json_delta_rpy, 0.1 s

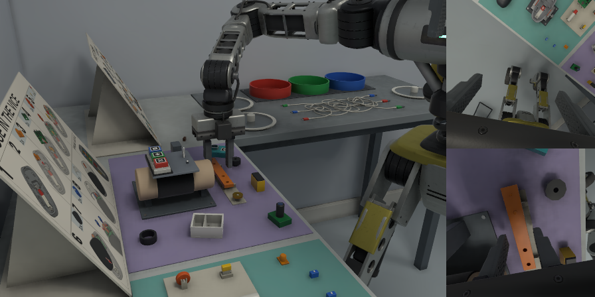R 330 -374 39, 0 0 -100, -92 40 0, 38. L 382 130 391, 0 0 -100, 0 -100 0, 110. Base. Camera 888 267 454, -61 -68 -41, -74 67 -1

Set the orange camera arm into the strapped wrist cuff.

{"right": {"position": {"x": -0.3, "y": 0.6, "z": -3.2}}}
